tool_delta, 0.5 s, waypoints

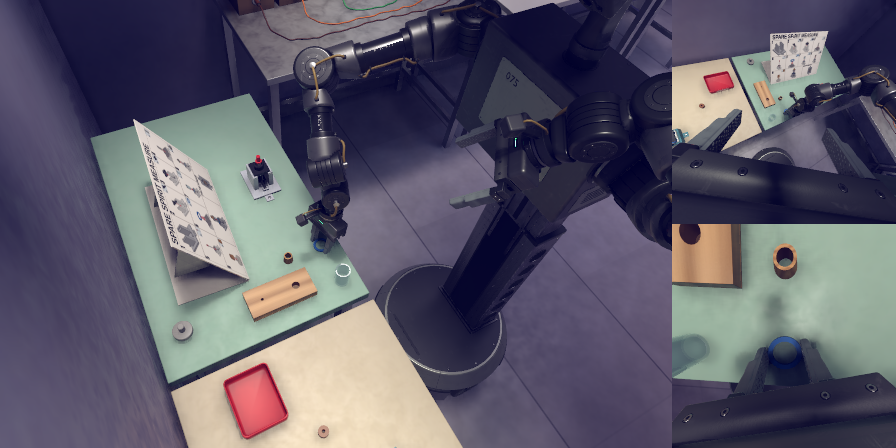R 24 1148 725, -14 98 -13, -68 0 73, 44. L 242 584 519, -64 73 24, 18 -16 97, 110. Base. Camera 1162, 5 82 57, 100 -6 0

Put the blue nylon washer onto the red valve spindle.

R506519465499500504494 L500500500 B500500500
